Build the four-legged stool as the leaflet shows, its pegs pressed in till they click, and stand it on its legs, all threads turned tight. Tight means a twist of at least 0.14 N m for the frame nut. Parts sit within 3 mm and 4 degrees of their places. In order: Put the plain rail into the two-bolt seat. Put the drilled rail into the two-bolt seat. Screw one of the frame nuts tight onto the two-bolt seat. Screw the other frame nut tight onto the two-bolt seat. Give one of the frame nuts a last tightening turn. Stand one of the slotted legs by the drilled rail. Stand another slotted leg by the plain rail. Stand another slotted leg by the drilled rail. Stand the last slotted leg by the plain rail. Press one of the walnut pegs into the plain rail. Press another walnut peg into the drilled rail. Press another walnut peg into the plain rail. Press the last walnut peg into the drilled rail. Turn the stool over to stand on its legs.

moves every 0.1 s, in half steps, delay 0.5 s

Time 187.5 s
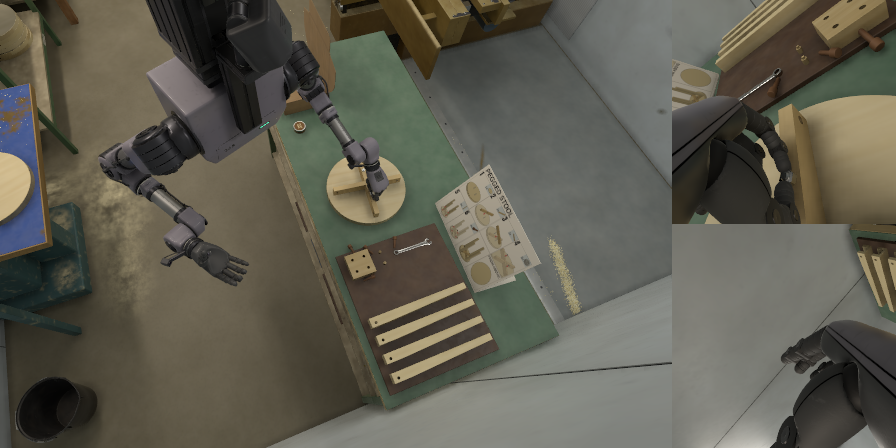C566 R434759334549417473568556453096t515488623i526605624m505606625r484606622l460602603e343772422 L556871453501600501448500586001t515465608i522443610m505456564r488458556l473461552e488785517

L497500500500616503500
L497498500500574503500
hold
L500500503501504501500t501495498i499508495r500499500l500499500
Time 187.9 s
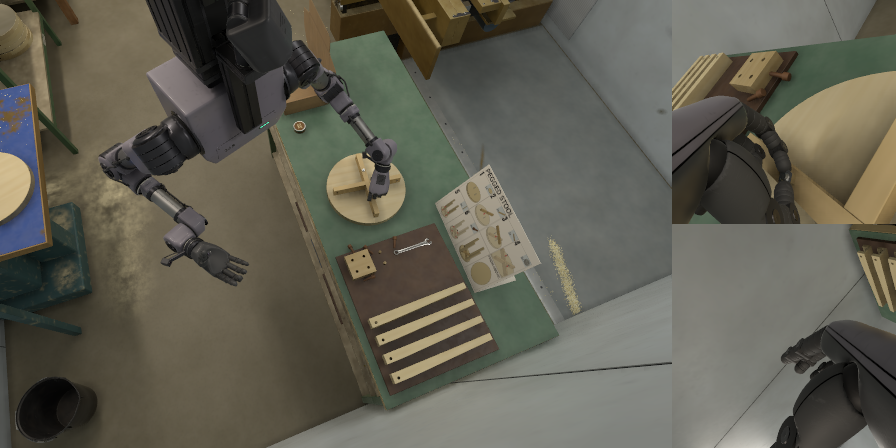C566 R434759334549417472568556453096t515488623i526605624m505606625r484606622l460602603e343772422 L556871452502600501528499596001t515465608i522443610m505455562r488458556l472460551e505782515

Lt501496499i499507496
Li499506497
L501500501501494501500t501499500i500502499
L503498503501482501500t500500499i500499500r500501500l500501500
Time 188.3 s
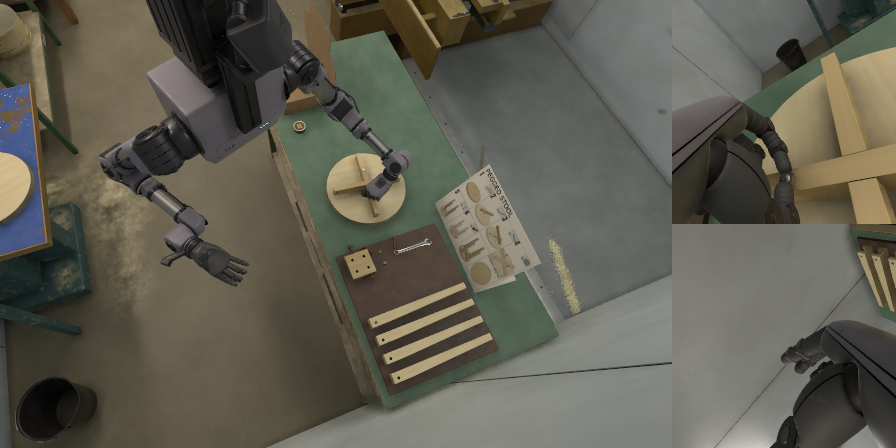C566 R434759334549417472568556453096t515488623i526605624m505606625r484606622l460602603e343772422 L555871451501600499582500558001t515465608i522443610m505455562r488458556l472460551e514787499

L504500504500448500500t500501500
L504500504500410500500i500499500
L503500506500390500500t500502500
L504500504499388499500t500503500i500498499
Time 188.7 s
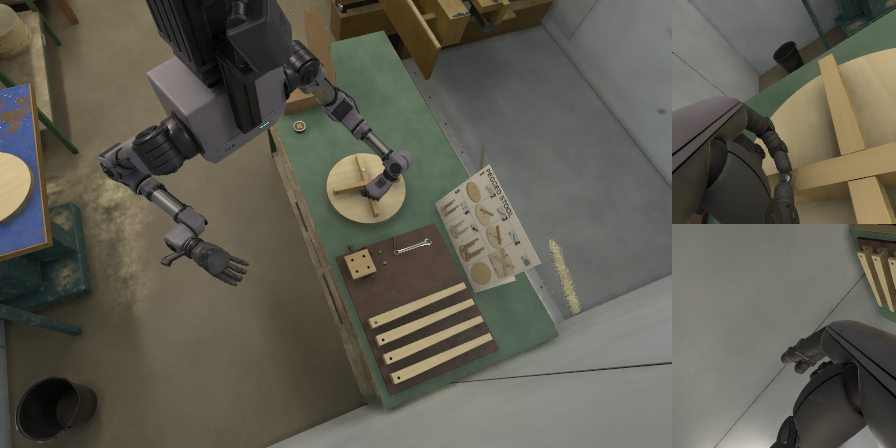C566 R434759334549417472568556453096t515488623i526605624m505606625r484606622l460602603e343772422 L555871451500600500582500558001t514466608i522443610m505455562r488457556l472459551e514788498

L503498503499394499500t500503500i500498499
L501498504499402499500i500498499
L500500503497408497500
L497500500497412497500
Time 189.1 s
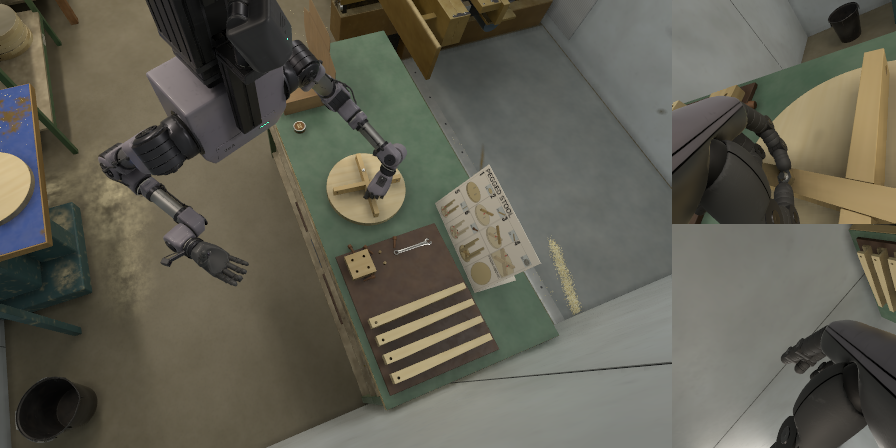C566 R434759335549417473568556453096t515488623i526605624m505606625r484606622l460602603e343772422 L556871452500600501545499589003t514466608i522440610m505455562r488458556l472460551e511785507

L497500500500416497500m500500501
L497500500500416497500m500501505r500501505l500501504
L496500501500416497500t501500500m500502507r500503506l501502506
L497500500500414497500m500502508r500502507l500502507
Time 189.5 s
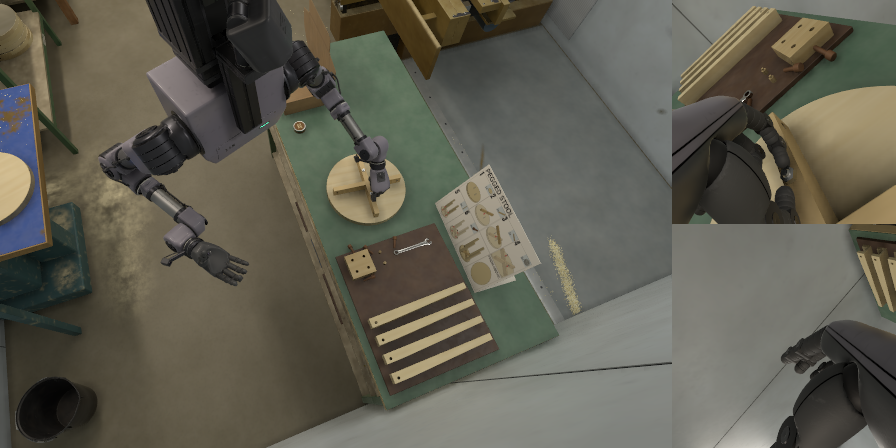C566 R434759335549417473568556453096t515488623i526605624m505606625r484606622l460602603e343772422 L556871454499600501469499595008t514469608i522438610m505455562r488458556l472460551e498782519

L497500500500402497500m500500506r500501505
L496500499501392499500m500499504r500500504l500500503
L497500497501386499500
L499500496501386499500m500500502
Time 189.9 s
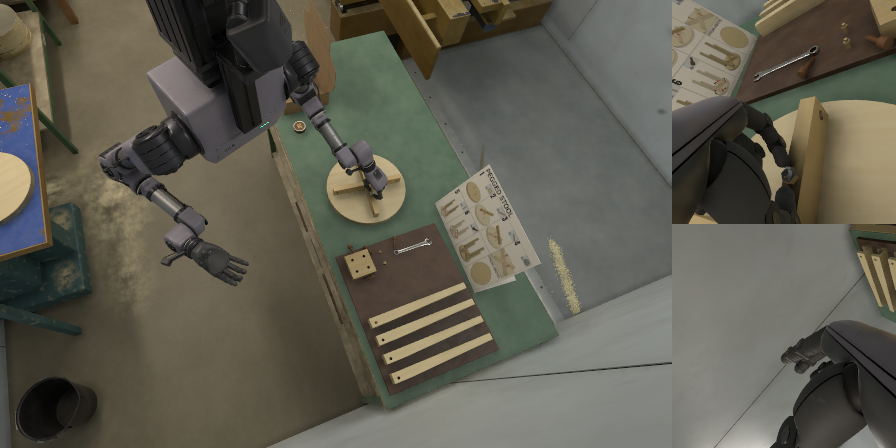C566 R434759334549417472568556453096t515488623i526605624m505606625r484606622l460602603e343772422 L556871454499600500419499558008t514470608i522437609m505456565r488459558l473461553e480787514

L497500497501386499500m500500501
L496498496501388499500
L496498496503386500500
L497500494501388501500
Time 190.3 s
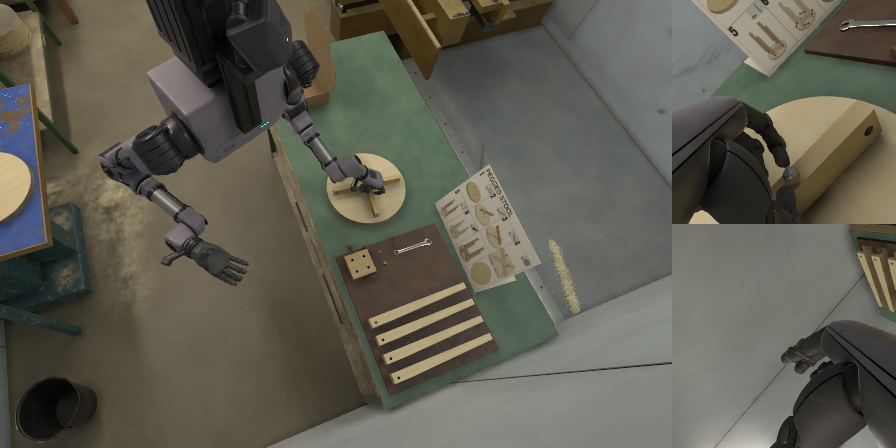C566 R434759335549417472568556453096t515488623i526605624m505606625r484606622l460602603e343772422 L555871454499600500401499486008t515470608i522437609m505457573r489460565l473462559e471793501

L499502493501386501500
L500502494503396503500
L500500497503440503500
L499500499503480503500
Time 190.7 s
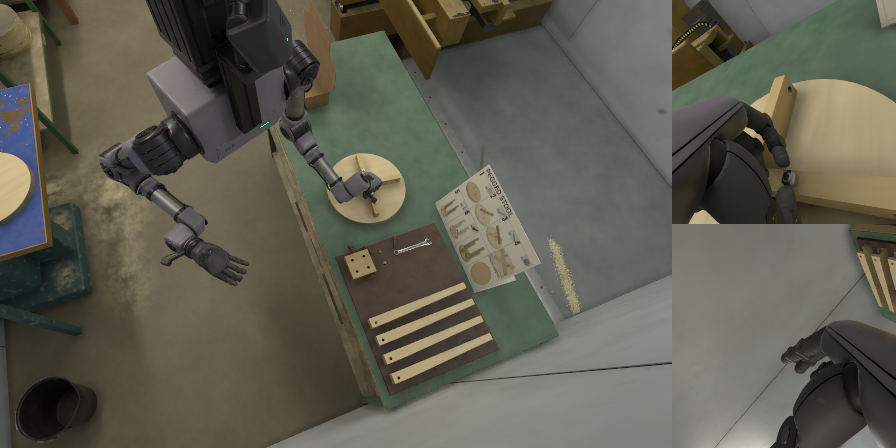C566 R434759334549417472568556453096t515488623i526605624m505606625r484606622l460602603e343772422 L554871454501600499445499417008t515470608i522437609m505457574r489460566l473462559e475798482

hold
hold
Lt500498500i500502500
Lt500495500i500505500
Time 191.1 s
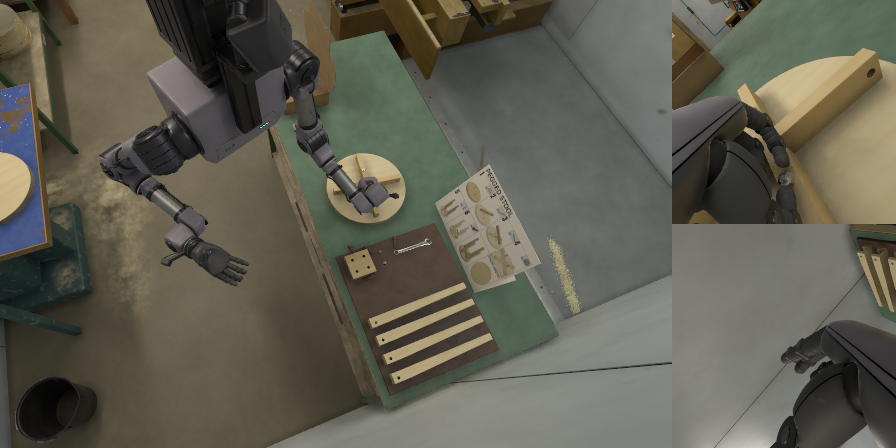C566 R434759334549417472568556453096t515488623i526605624m505606625r484606622l460602603e343772422 L554871453501600499518499402008t515470608i522437609m505457574r489460566l473462559e491798469

hold
Lt500501500i500505500
Li500501500
Lt501493497i499507496m500500499r500500499l500500499
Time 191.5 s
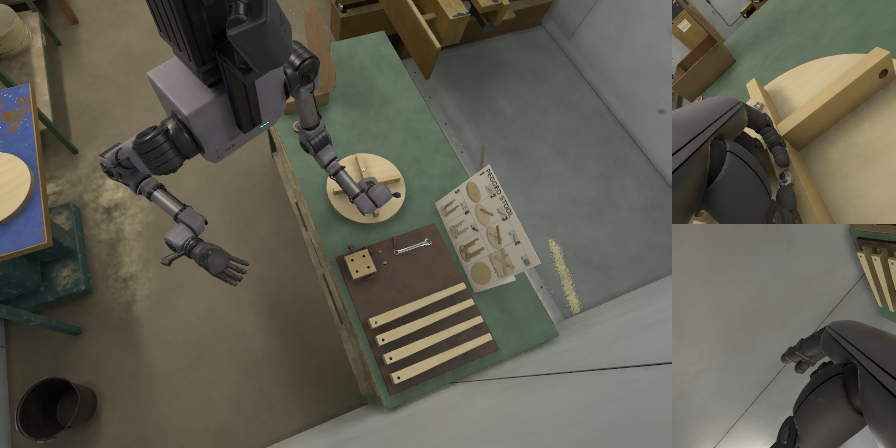C566 R434759334549417472568556453096t515488623i526605624m505606625r484606622l460602603e343772422 L554871453500600500522500402008t515470608i522437609m505457574r489460566l473462559e493798468

Lt502483492i499513491m500500497r500500497l500500497
Lt503478488i498518487
L500500503500510500500t504480489i499517488m500500497r500500497
L500502503499552499500t505479489i499519488m500500497r500500497l500500498
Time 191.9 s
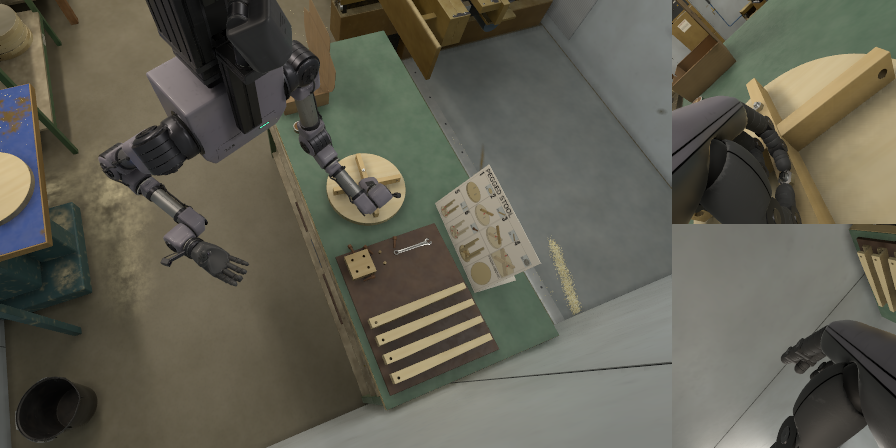C566 R434759334549417472568556453096t515488623i526605624m505606625r484606622l460602603e343772422 L554871453500600500522500402003t515468608i522442610m505457574r489460566l473462559e494798468

L500502506499592499500t505479489m500500497l500500498
L500502506500610500500m500500497r500500497l500500498
L500502506500612500500t505479488i499519487m500500497r500499497l500499498
L501504504500612500500
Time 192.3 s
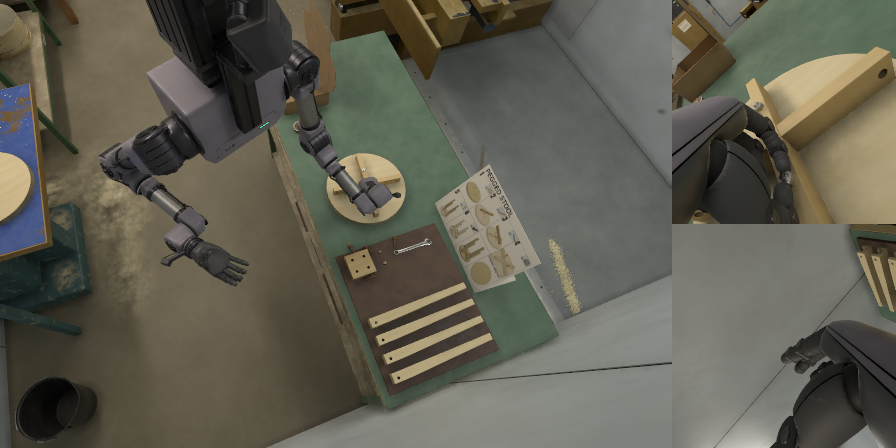C566 R434759334549417472568556453096t515488623i526605624m505606625r484606622l460602603e343772422 L554871453500600500521500402001t514466607i522444609m505456571r489460563l473462557e494798468

L501504504500614500500m500500497r500499498l500499498
L501502504500612500500
L501504504500612500500
L503504503500614500500m500499498r500499499l500499499
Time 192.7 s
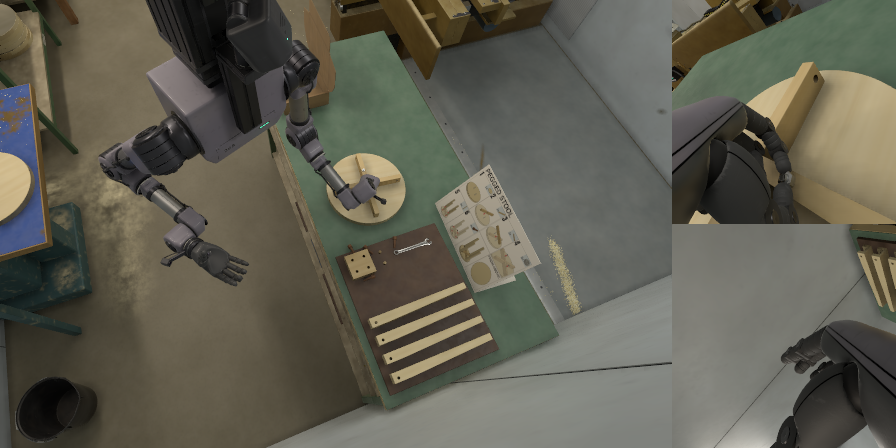C566 R434759334549417473568556453096t515488623i526605624m505606625r484606622l460602603e343772422 L554871453500600500455500411001t514466608i522444609m505456568r489460559l473462554e481799475

L503502503499612501500
L500502503499602501500
L500502503499590499500
L500502503499584499500
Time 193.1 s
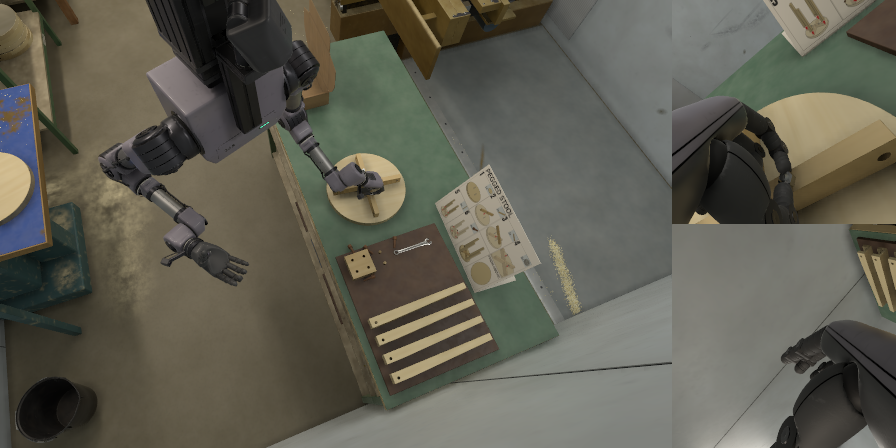C566 R434759334549417473568556453096t515488623i526605624m505606625r484606622l460602603e343772422 L555871453500600500403500475001t514466608i522444609m505456564r488459557l473461552e471796492

L500502503499582501500
L501502501500582503500
L500502503501586501500
L500502503501594501500
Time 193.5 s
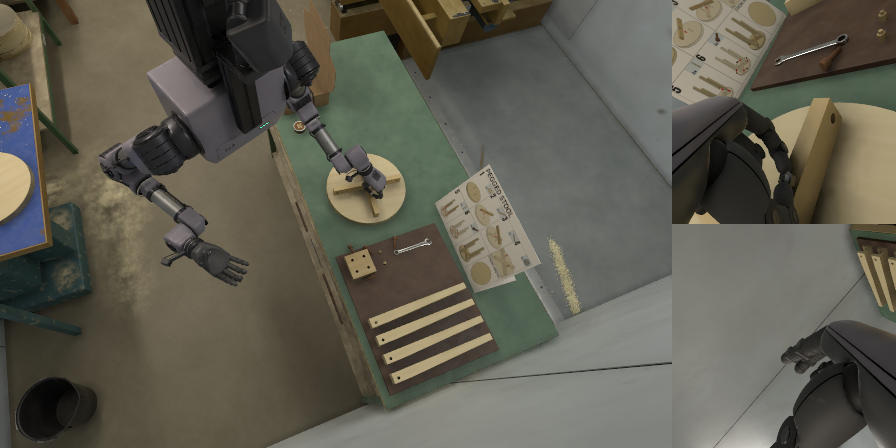C566 R434759334549417473568556453096t515488623i526605624m505606625r484606622l460602603e343772422 L556871453500600500415500553001t514466608i522444609m505455563r488458556l472460551e476790509

L499502501499588501500
L499502501499574501500
L500502503501560501500
L500502503501550501500
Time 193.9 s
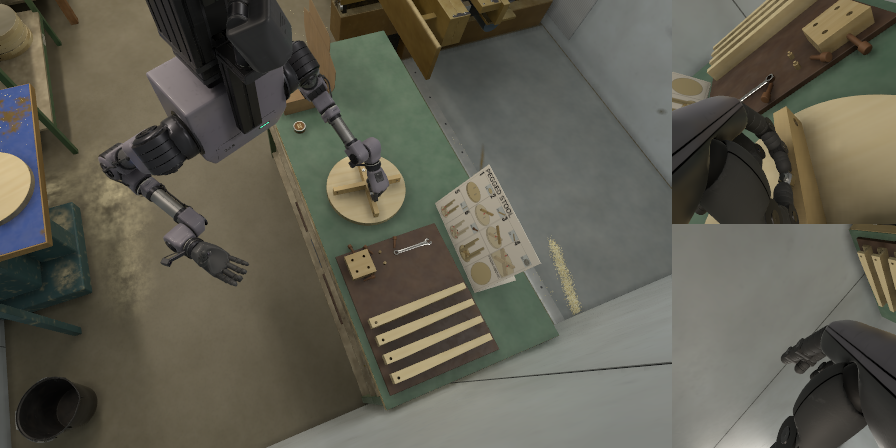C566 R434759334549417473568556453096t515488623i526605624m505606625r484606622l460602603e343772422 L556871452500600500463500593001t514466608i522444610m505455563r488458556l472460551e490784518

L500502503500540500500
L500502503500536500500
L500502503501532501500
L500502503501528501500
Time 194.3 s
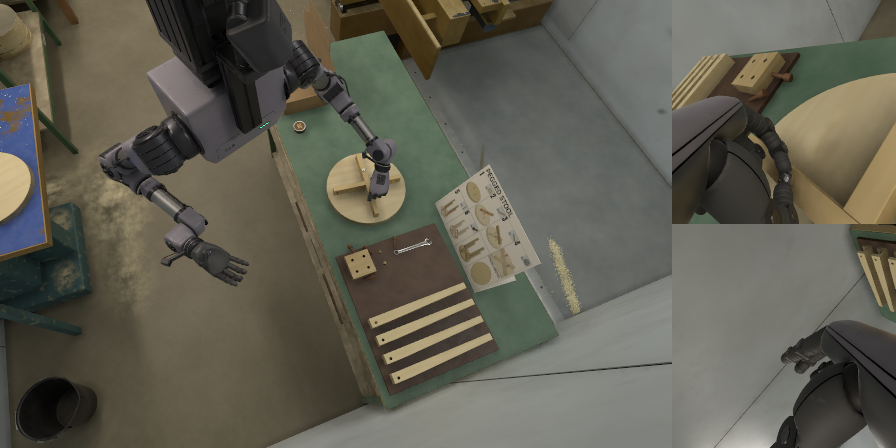C566 R434759334549417472568556453096t515488623i526605624m505606625r484606622l460602603e343772422 L556871452501600500522500597001t514465608i522444610m505455563r488458556l472460551e505782516

L500502503500520500500
L500502503500510500500
hold
hold
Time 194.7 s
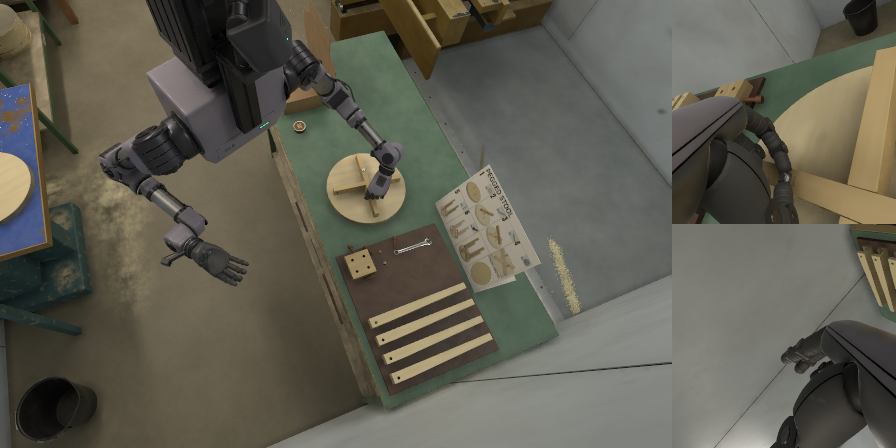C566 R434759334549417472568556453096t515488623i526605624m505606625r484606622l460602603e343772422 L555871452500600499550500586001t514465608i522444610m505455563r488458556l472460551e510784509

L500502503503528500500
L499502501503554500500
L499502501500562500500t506479488i499519485r500499500l500499499
L499502501500562500500
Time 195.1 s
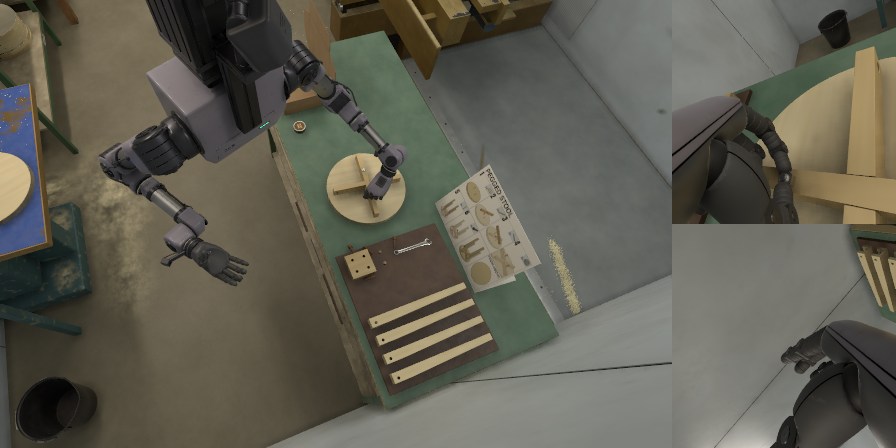C566 R434759334549417472568556453096t515488623i526605624m505606625r484606622l460602603e343772422 L555871452500600499560501580001t514465608i522444610m505455563r488458556l472460551e512785506

L497502503500562500500
L497502503501558501500
L497502503503550500500
L499502504501542499500
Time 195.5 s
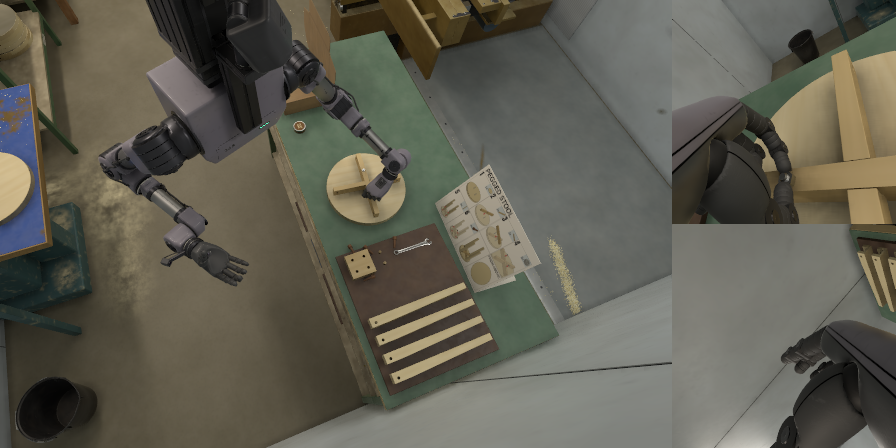C566 R434759334549417472568556453096t515488623i526605624m505606625r484606622l460602603e343772422 L555871451500600500578500562001t514465608i522444610m505455563r488458556l472460551e513787500

L499502504500536500500
L497502506501532501500
L497502506503530500500
L497502506503526500500
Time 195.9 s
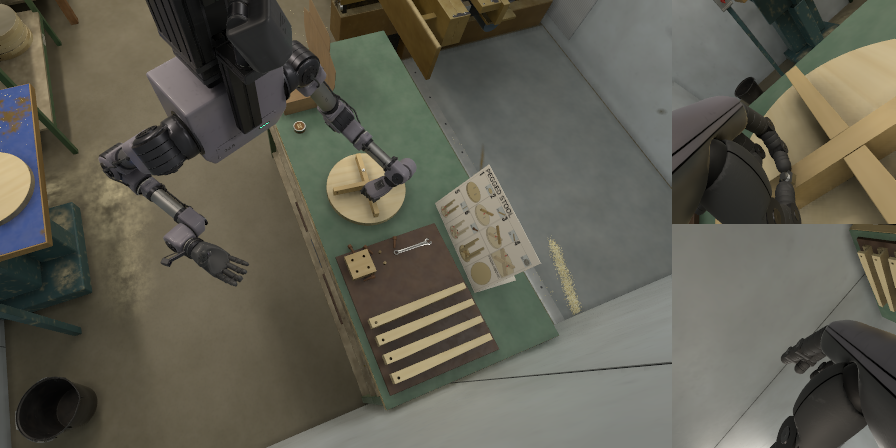C566 R434759334549417472568556453096t515488623i526605624m505606625r484606622l460602603e343772422 L555871451500600500597500522001t516466608i522443610m505455563r488457556l472459550e515790488

L500502506500516500500
hold
hold
hold
